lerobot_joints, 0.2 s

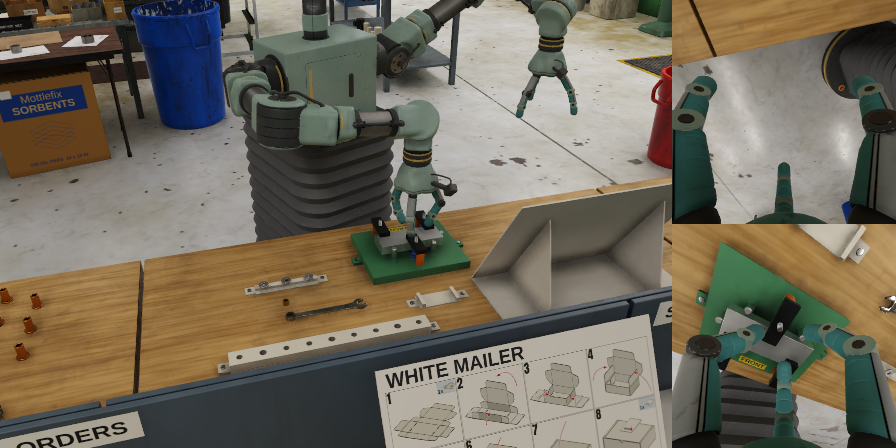R joints 98 19 -99 98 -114 99 -22, 483 -46 115, 0 0 -100, -35 -94 0, 48, tips 0 -32 146, 28 16 147, -28 16 146. L joints -10 121 5 106 -89 91 -100, 376 477 234, 0 0 -100, 0 -100 0, 142, tips 0 82 147, 71 -41 147, -71 -41 147. Torso joints 370. Base. Camera 1321 -791 788, -72 46 -52, 56 83 -3
{"right_j1.pos": 97.8, "right_j2.pos": 19.5, "right_j3.pos": -99.4, "right_j4.pos": 98.4, "right_j5.pos": -114.2, "right_j6.pos": 98.9, "right_j7.pos": -22.2, "right_grip.pos": 34, "right_thumb_x.pos": 0.0, "right_thumb_y.pos": -32.2, "right_thumb_z.pos": 146.5, "right_index_x.pos": 27.6, "right_index_y.pos": 15.9, "right_index_z.pos": 146.5, "right_middle_x.pos": -27.6, "right_middle_y.pos": 16.2, "right_middle_z.pos": 146.4, "left_j1.pos": -9.8, "left_j2.pos": 120.5, "left_j3.pos": 5.0, "left_j4.pos": 106.4, "left_j5.pos": -89.3, "left_j6.pos": 91.1, "left_j7.pos": -99.9, "left_grip.pos": 100, "left_thumb_x.pos": 0.0, "left_thumb_y.pos": 82.0, "left_thumb_z.pos": 146.6, "left_index_x.pos": 71.1, "left_index_y.pos": -41.0, "left_index_z.pos": 146.5, "left_middle_x.pos": -71.1, "left_middle_y.pos": -41.0, "left_middle_z.pos": 146.5, "t1.pos": 370.2, "forward.pos": 0.0, "left.pos": 0.0, "turn_left.pos": 0.0}

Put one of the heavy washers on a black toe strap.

{"right_j1.pos": 97.8, "right_j2.pos": 19.5, "right_j3.pos": -99.4, "right_j4.pos": 98.4, "right_j5.pos": -114.2, "right_j6.pos": 98.9, "right_j7.pos": -22.2, "right_grip.pos": 47, "right_thumb_x.pos": 0.0, "right_thumb_y.pos": -46.1, "right_thumb_z.pos": 150.5, "right_index_x.pos": 40.6, "right_index_y.pos": 22.9, "right_index_z.pos": 150.5, "right_middle_x.pos": -40.6, "right_middle_y.pos": 23.2, "right_middle_z.pos": 150.4, "left_j1.pos": -9.8, "left_j2.pos": 120.5, "left_j3.pos": 5.0, "left_j4.pos": 106.4, "left_j5.pos": -89.3, "left_j6.pos": 91.1, "left_j7.pos": -99.9, "left_grip.pos": 100, "left_thumb_x.pos": 0.0, "left_thumb_y.pos": 82.0, "left_thumb_z.pos": 146.6, "left_index_x.pos": 71.1, "left_index_y.pos": -41.0, "left_index_z.pos": 146.5, "left_middle_x.pos": -71.1, "left_middle_y.pos": -41.0, "left_middle_z.pos": 146.5, "t1.pos": 370.2, "forward.pos": 0.0, "left.pos": -0.1, "turn_left.pos": 0.0}
